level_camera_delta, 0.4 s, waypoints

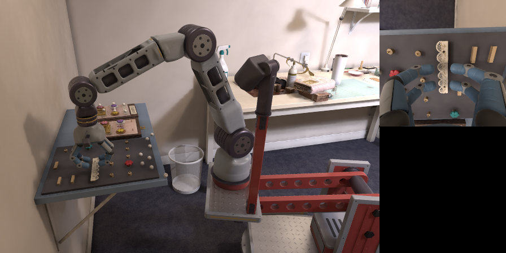R -311 524 782, 0 100 -1, -97 0 -24, 27, tips 18 -21 130, 18 21 131, -18 21 131, -18 -21 130. Base. Camera 1382, 0 44 90, 100 0 0

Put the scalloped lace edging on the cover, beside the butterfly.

R498523503501500500499t500500500i500500500m500500500r500500501 B500500500
